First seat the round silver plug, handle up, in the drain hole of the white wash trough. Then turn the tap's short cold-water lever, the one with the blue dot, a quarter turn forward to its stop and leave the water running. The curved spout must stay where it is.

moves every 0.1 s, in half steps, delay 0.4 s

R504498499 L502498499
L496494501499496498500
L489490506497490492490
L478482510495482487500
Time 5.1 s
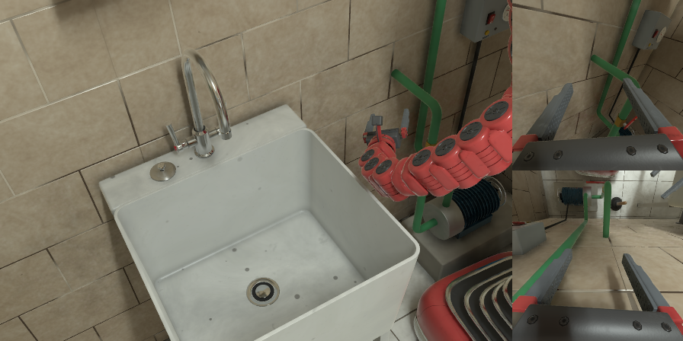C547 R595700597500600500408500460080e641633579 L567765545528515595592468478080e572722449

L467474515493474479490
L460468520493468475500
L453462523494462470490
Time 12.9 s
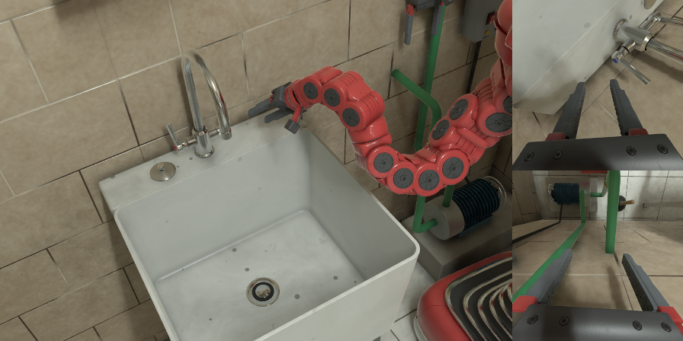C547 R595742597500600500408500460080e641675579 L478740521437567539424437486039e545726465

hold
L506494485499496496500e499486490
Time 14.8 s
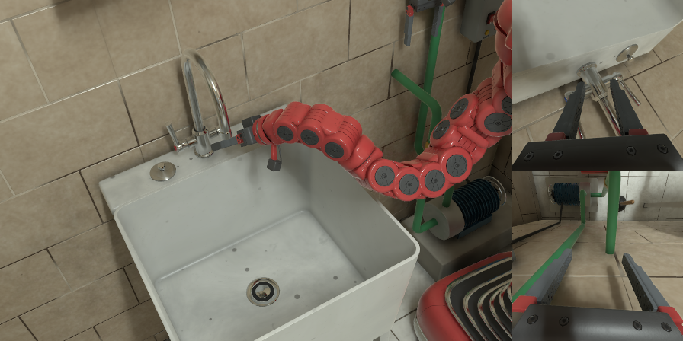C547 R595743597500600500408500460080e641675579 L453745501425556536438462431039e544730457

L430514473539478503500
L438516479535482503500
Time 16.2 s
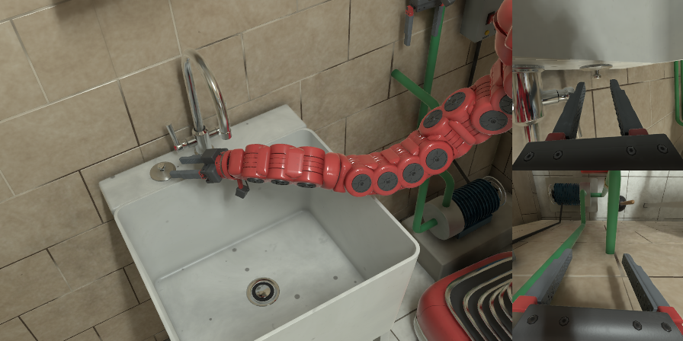C547 R595743597500600500408500460080e641675579 L427752493415536537460501408039e534738464

L447516524
L451520523
L457514521
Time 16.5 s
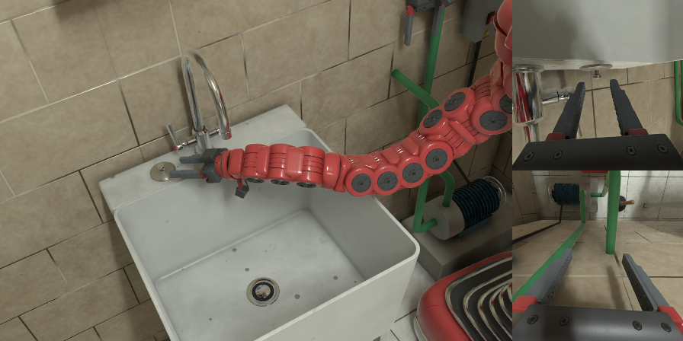C547 R595743597500600500408500460080e641675579 L427752493415536537460501408039e534738465

L469510515
L479508512
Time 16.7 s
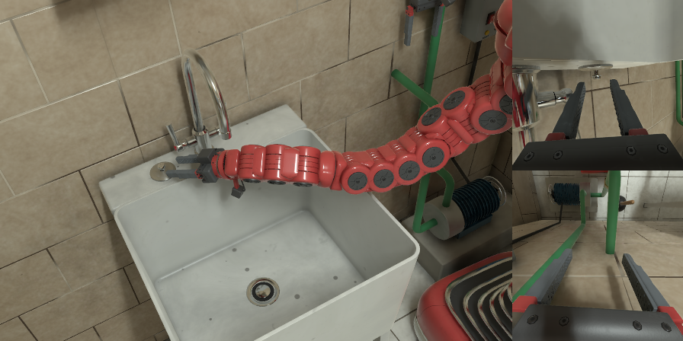C547 R595743597500600500408500460080e641675579 L423752494414535537460501408039e531737467

hold
L495500504
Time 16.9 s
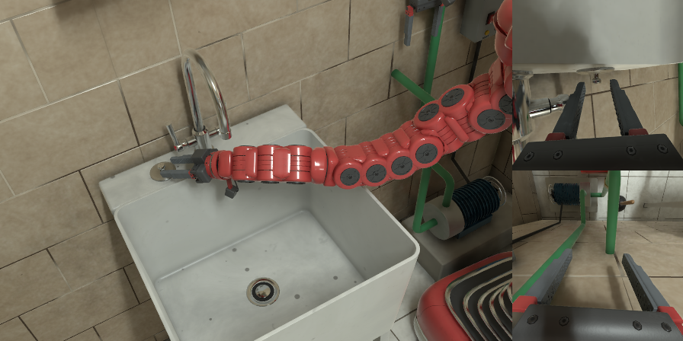C547 R595743597500600500408500460080e641675579 L419754496414535537460500408039e528735470

hold
L502498499500500500461
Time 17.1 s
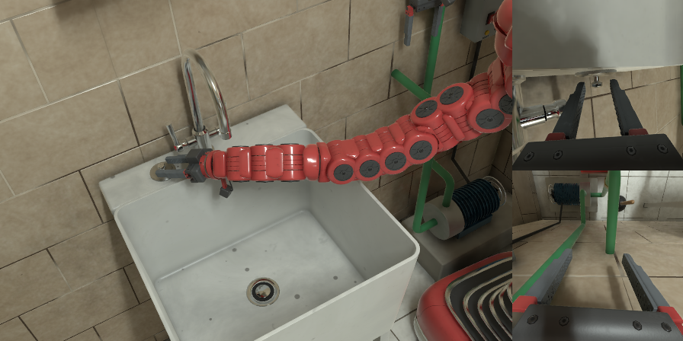C547 R595743597500600500408500460080e641675579 L416756497414536537460500408039e525733472

hold
hold
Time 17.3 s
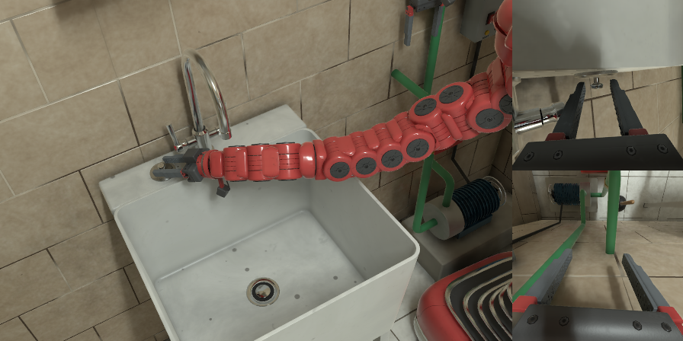C547 R595743597500600500408500460080e641675579 L415756498414535537460500408039e524732473

hold
hold
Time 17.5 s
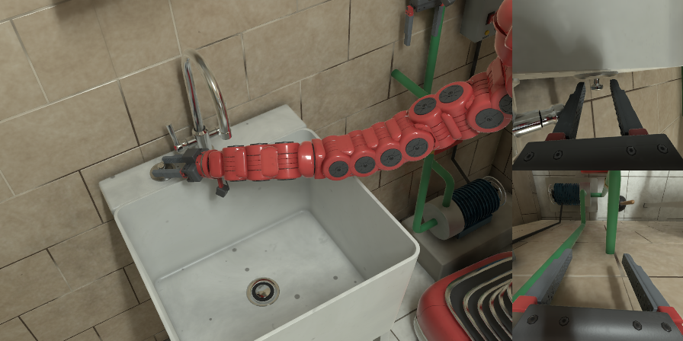C547 R595743597500600500408500460080e641675579 L414756498414536537460500408039e523732473

hold
hold
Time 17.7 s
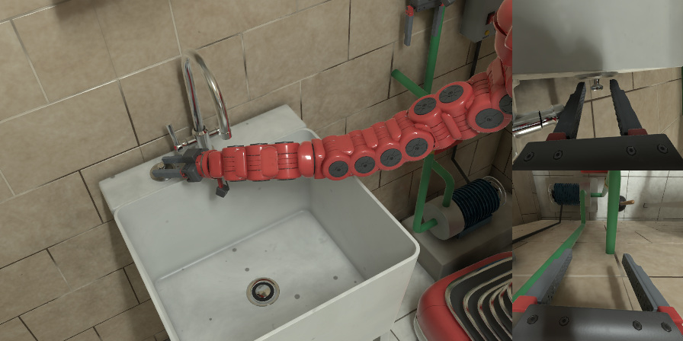C547 R595743597500600500408500460080e641675579 L414756498414536537460500408031e523732473

hold
L514488491501498502500
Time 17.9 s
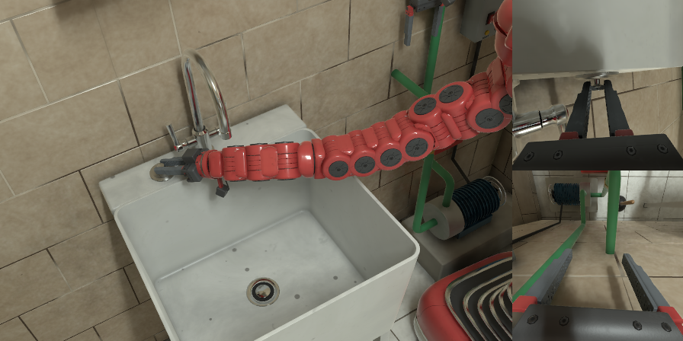C547 R595743597500600500408500460080e641675579 L414756498414536537460500408019e523732473

L528478484499496503500
L554470471493494504500
L578466463489492504500
L600466453482492504500
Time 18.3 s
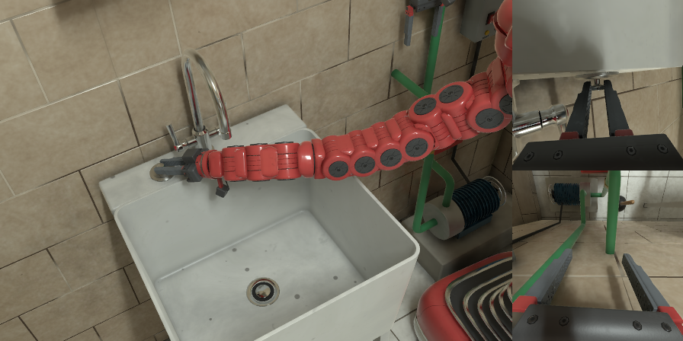C547 R595743597500600500408500460080e641675579 L414756498414536537460500408019e523732473

L616476450475492502500
L616494450470496500500
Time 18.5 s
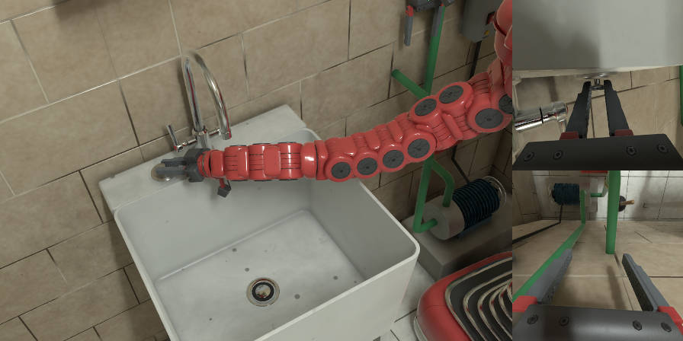C547 R595743597500600500408500460080e641675579 L416755497414536536461500408019e525733472

L609514454466500495500
L596542459462508488500
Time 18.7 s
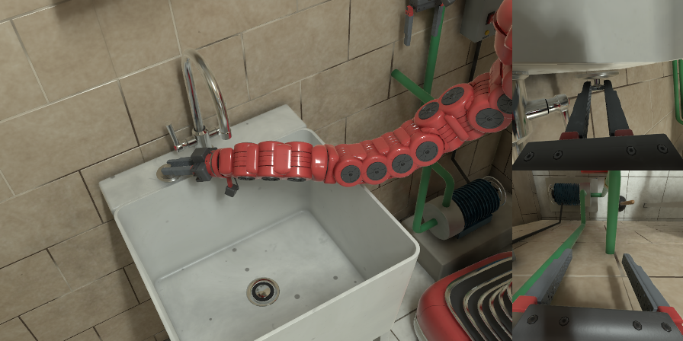C547 R595743597500600500408500460080e641675579 L421753494412536533464496407019e529735470

L582560461459512480500
L566576465460518476500
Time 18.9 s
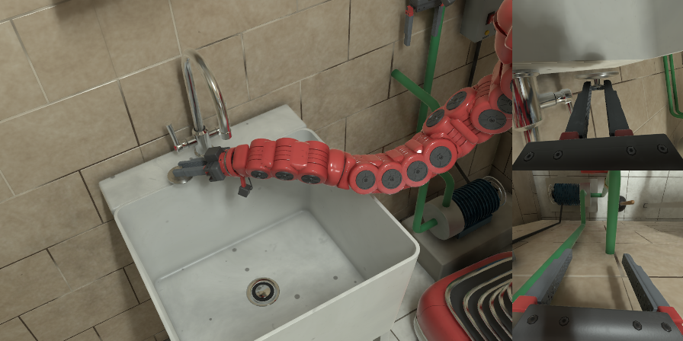C547 R595743597500600500408500460080e641675579 L430751489411537528467490406019e537738465

L555588464461522471500
L545594465464526468500
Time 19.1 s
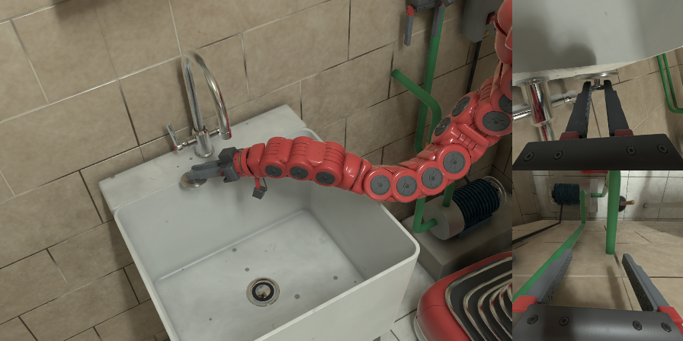C547 R595743597500600500408500460080e641675579 L438752486412540524467482407019e544739459

L540598463465528466500
L537598460467530465500
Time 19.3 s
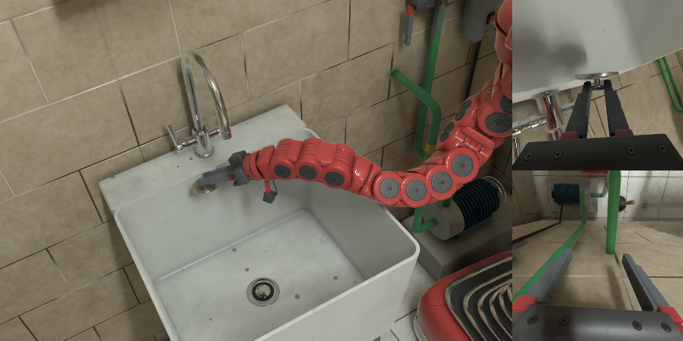C547 R595743597500600500408500460080e641675579 L444757484414547522463474411019e548739455

L538600451471530464500
L543600441476530462500
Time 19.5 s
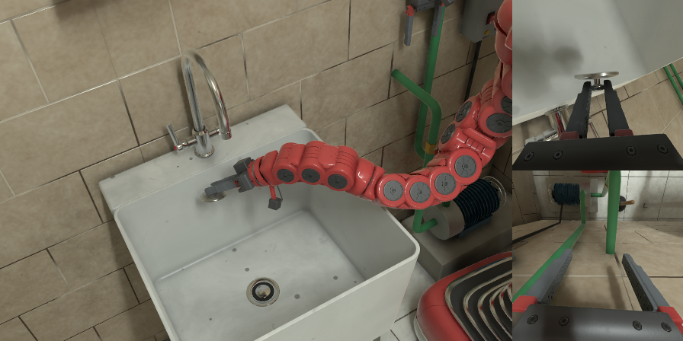C547 R595743597500600500408500460080e641675579 L448763481419555522456469416019e549739453

L551608432486526458500
L558610429498518458500
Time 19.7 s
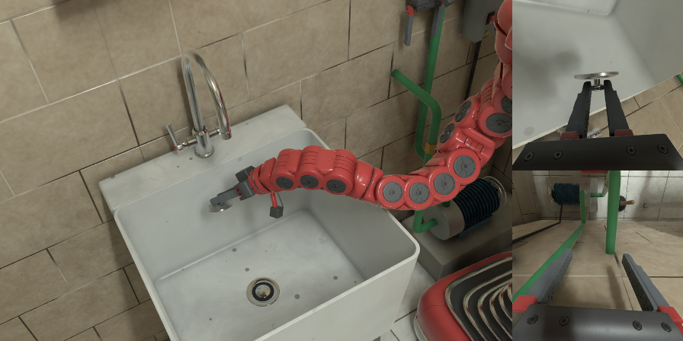C547 R595743597500600500408500460080e641675579 L450769479424561522450466421019e549739452

L564612434511508458500
L559598450519498464500
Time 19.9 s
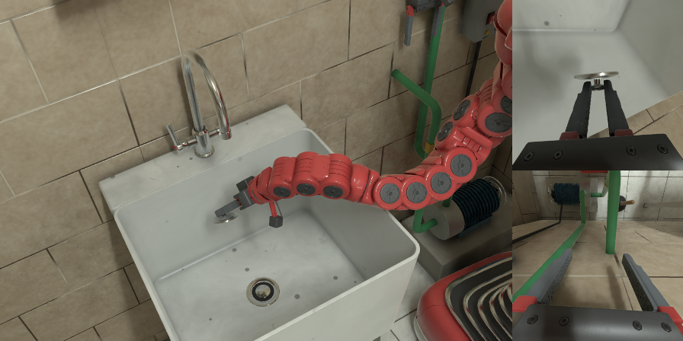C547 R595743597500600500408500460080e641675579 L453779475434572522438465430019e547739452

L553588463523492467500
L544574474521488474500
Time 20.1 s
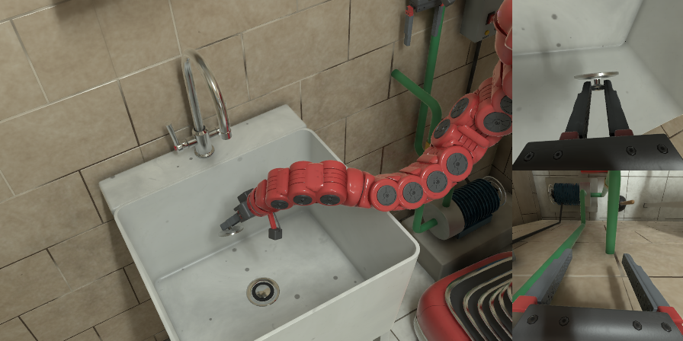C547 R595743597500600500408500460080e641675579 L455785471441577523432468434019e545739452

L532560483519488481500
L524548490513490487500
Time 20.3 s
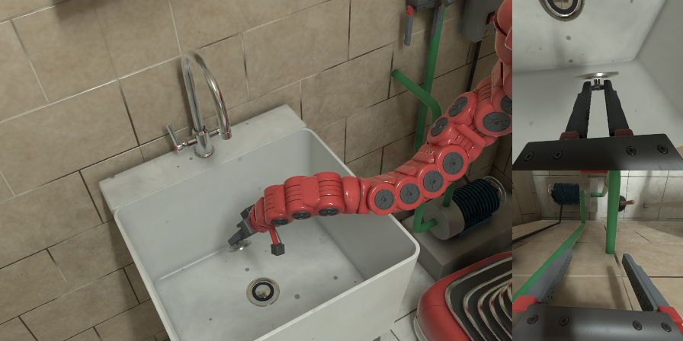C547 R595743597500600500408500460080e641675579 L461796464453584527426479436019e543740450

L516536492
hold
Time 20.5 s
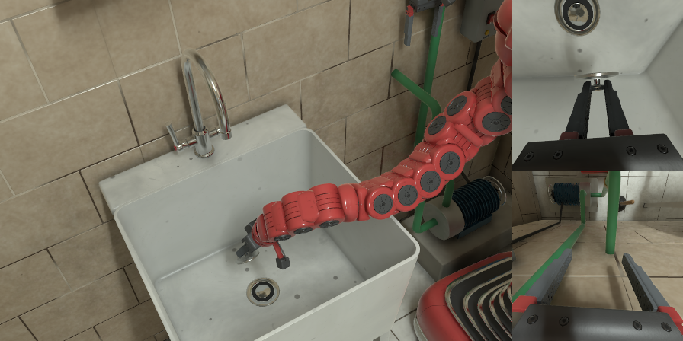C547 R595743597500600500408500460080e641675579 L464801462458586530426487434019e542741449

L506508498
hold
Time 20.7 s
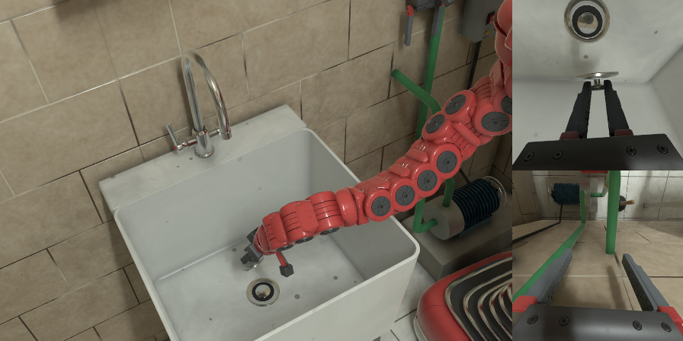C547 R595743597500600500408500460080e641675579 L467807461463586534428496431019e541741448

hold
hold
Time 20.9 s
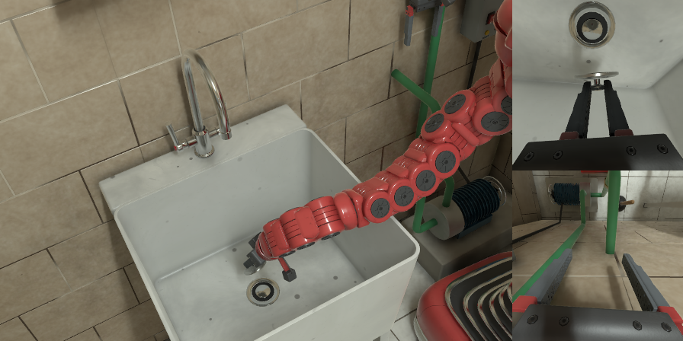C547 R595743597500600500408500460080e641675579 L468810460464586535429499430019e540742448

hold
L501516497502500499506
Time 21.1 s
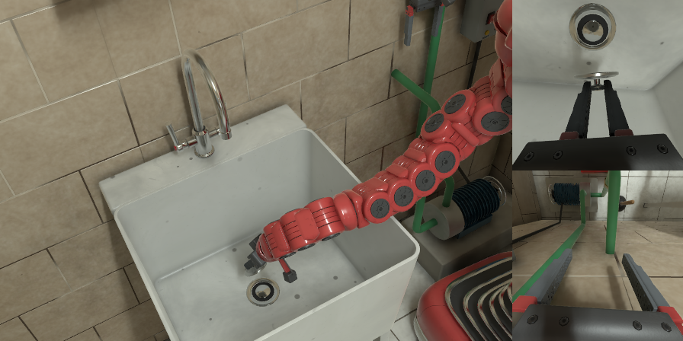C547 R595743597500600500408500460080e641675579 L468811460464586535429499429019e540742448

L499538498
L501562497
L499576498
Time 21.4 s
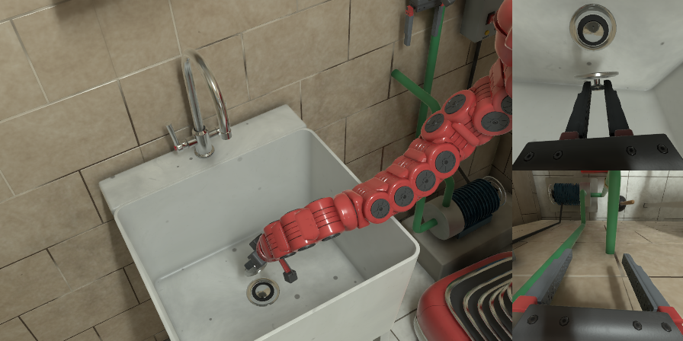C547 R595743597500600500408500460080e641675579 L468811460464586535429499429019e540743448

L503576497
L506574498
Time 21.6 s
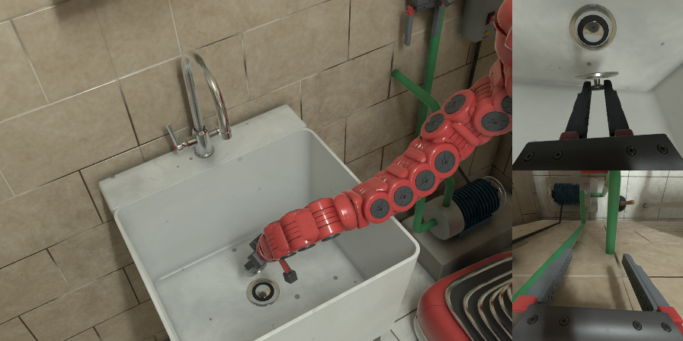C547 R595743597500600500408500460080e641675579 L468812460464586536429500429019e540743448

L506560498
L507548496499500498500
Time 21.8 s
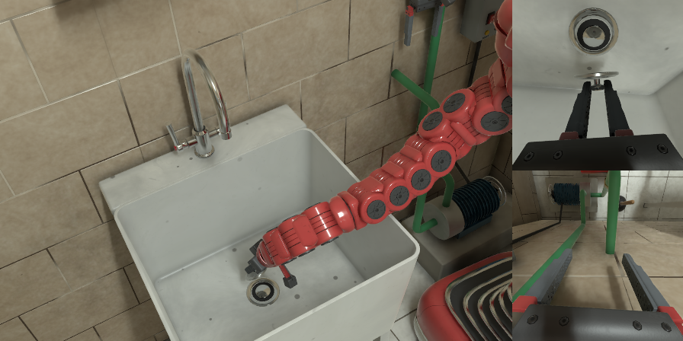C547 R595743597500600500408500460080e641675579 L468817460464586536429500430019e538743449

L510534492
L511522490
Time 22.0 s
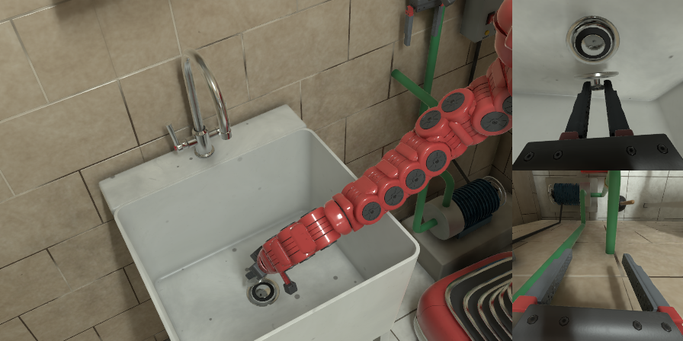C547 R595743597500600500408500460080e641675579 L468824460464586537429501429019e536744449

L515518488498500501506
L517520488
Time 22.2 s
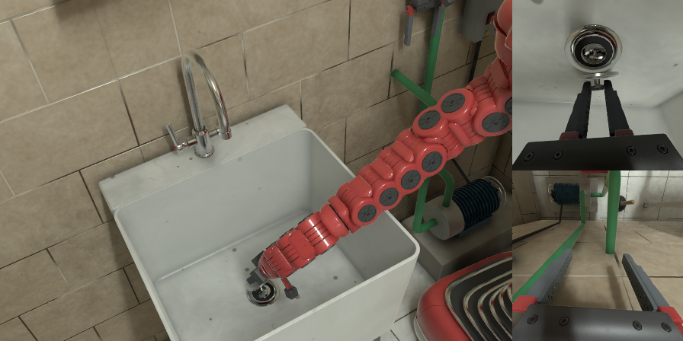C547 R595743597500600500408500460080e641675579 L468828459464586536429501429019e534744449

L519520487e514520493
L519520487500500500500e515520488
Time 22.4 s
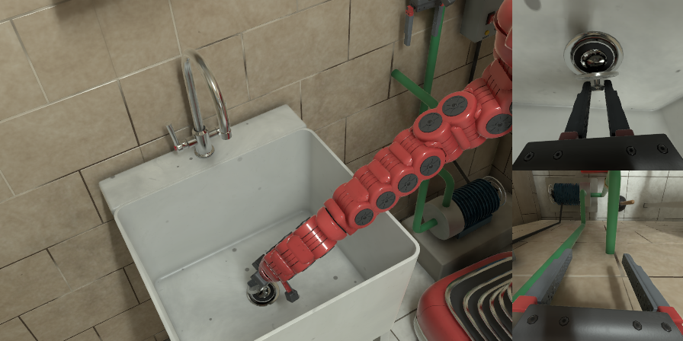C547 R595743597500600500408500460080e641675579 L468831459465586536429501429020e531743447

L516514486e514518487
L516512486e514518487
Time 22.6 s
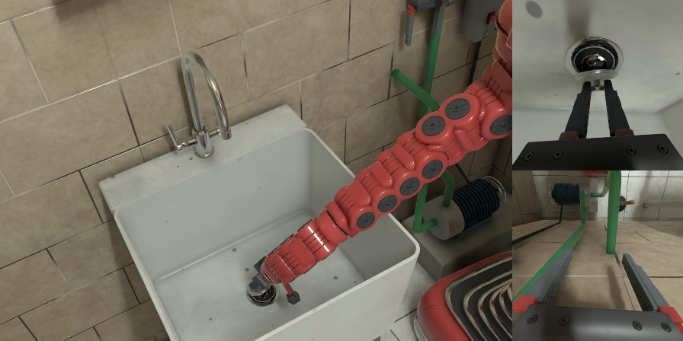C547 R596743597500600500408500460080e641675579 L469832458465586536429501429020e532743446

Le511512490
hold
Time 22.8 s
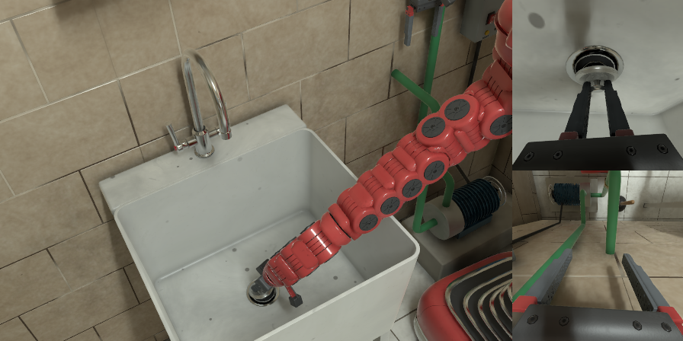C547 R595743597500600500408500460080e641675579 L471834457465586536429500429020e533745446

hold
L509502495
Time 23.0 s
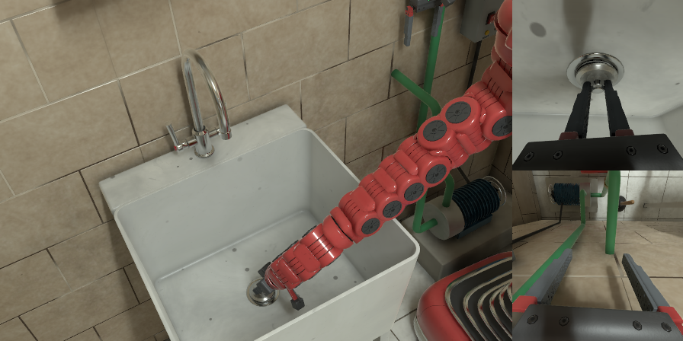C547 R595743597500600500408500460080e641675579 L472835456465586536429500429020e535747444

hold
hold
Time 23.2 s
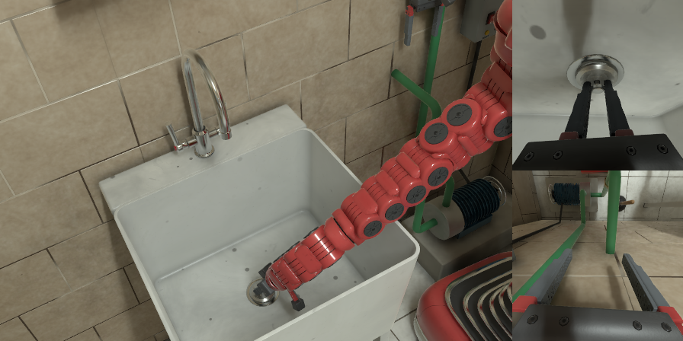C547 R595743597500600500408500460080e641676579 L472835456464586536429500430020e536748444

L505500496499500498519
L502498499e491492499
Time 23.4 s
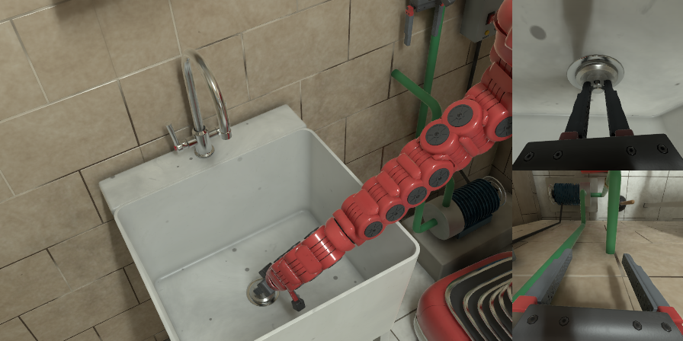C547 R595743597500600500408500460080e641675579 L472835456464586536429500430019e536748443

Le491492499
L498498501
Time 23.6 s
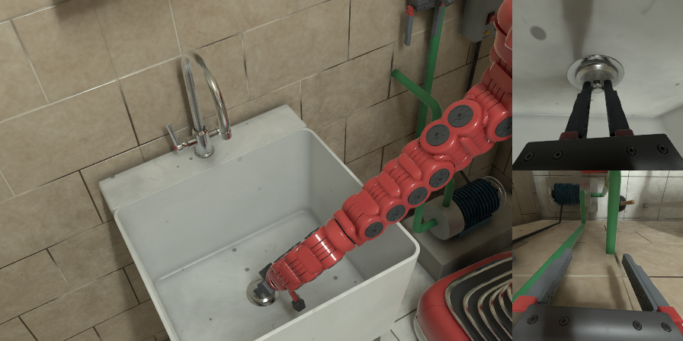C547 R595743597500600500408500460080e641675579 L472835456464586536429500430019e536749443

hold
hold
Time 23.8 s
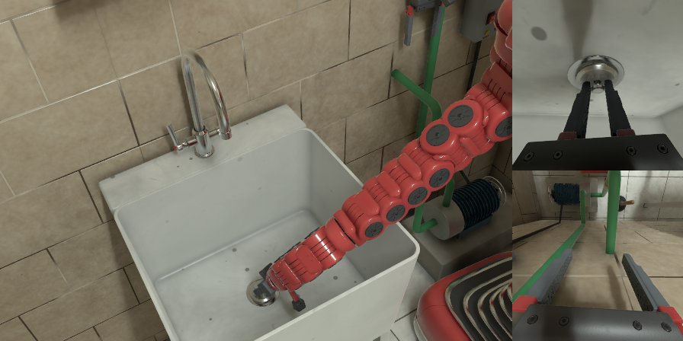C547 R595743597500600500408500460080e641675579 L472835456464586536429500430029e536749443

hold
hold
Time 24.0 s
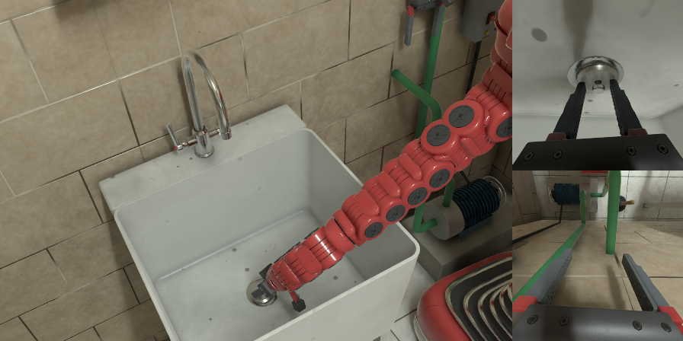C547 R595743597500600500408500460080e641676579 L472835455465586536429500430038e536748443

hold
R502492499 L503492501e501498502
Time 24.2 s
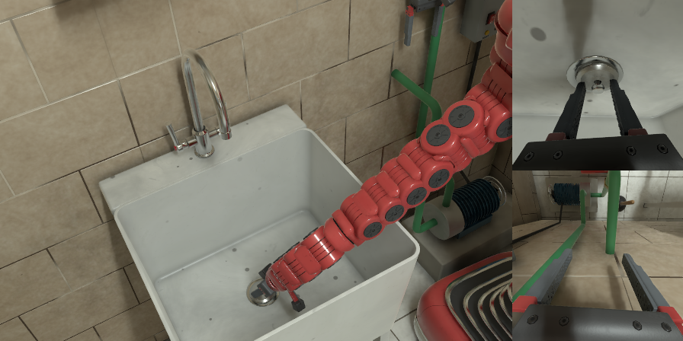C547 R595743597500600500408500460080e641676579 L472835455465586536429500430038e535748443

R502480499e500484500 L503480501e501484502
R502460499e500466500 L503460501e506474504
R504442499e498450501 L502440499e513466506
R506432498e498442501 L503430501e516462509
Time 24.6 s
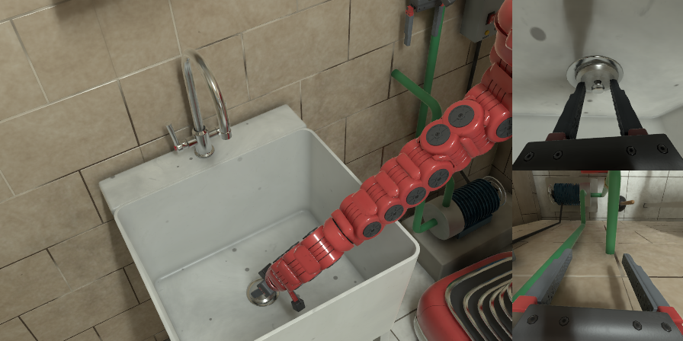C547 R595743597500600500408500460080e641676579 L472835455465586536429500430038e535747443

R504434499e498440501 L503432501e511456507
R504448499e498446501 L504446499e498442501
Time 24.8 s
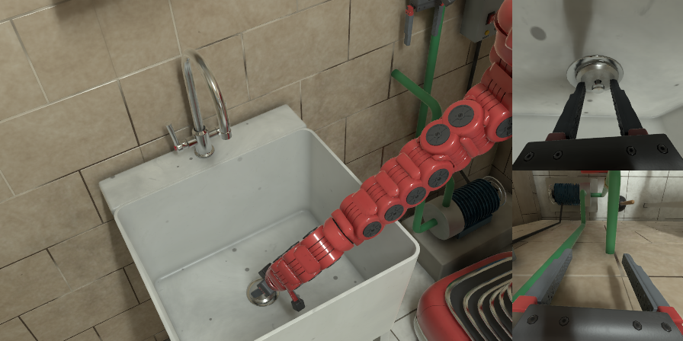C547 R595742597500600500408500460080e641675579 L472835455465586536429501430038e535747443

R502468499e498462501 Le483438493
L502480499
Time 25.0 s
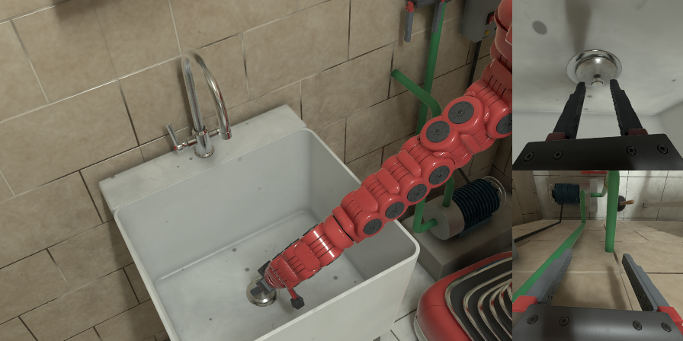C547 R595738597500600500408500460080e641672579 L472832455465586536429501430038e536745443

hold
hold
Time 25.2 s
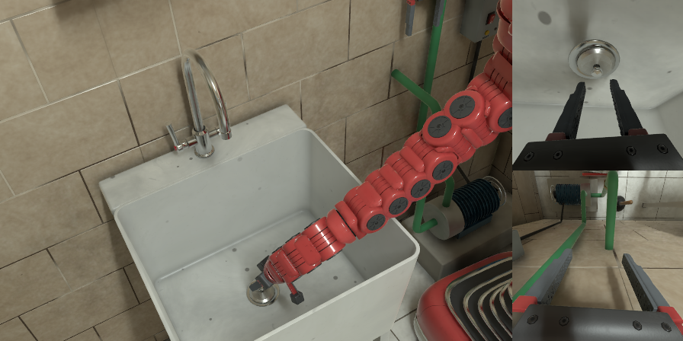C547 R595733597500600500408500460080e641667579 L472826455465586536429500430038e537742444

hold
L503494501
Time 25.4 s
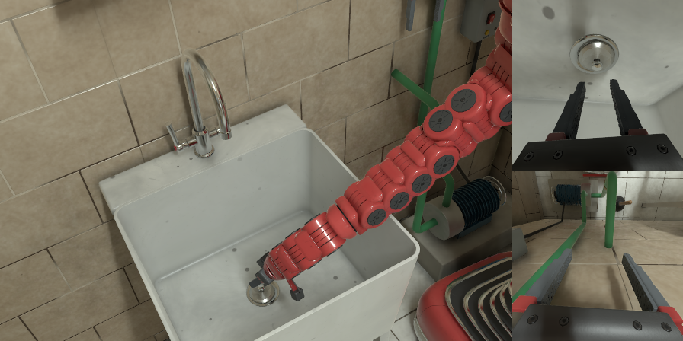C547 R595730597500600500408500460080e641664579 L472823456465586536429500430038e537738444

L503480501499498498500e512508515
L502460506501496497500e524514521
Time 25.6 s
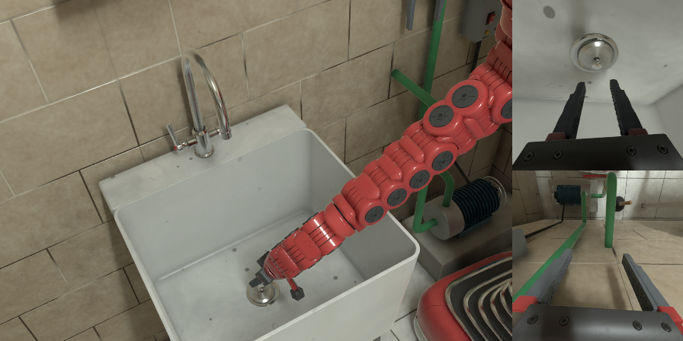C547 R595730597500600500408500460080e641663579 L472823455465586536429501429038e535735443

L500432517502490493500e530514526
L500410532504486488500
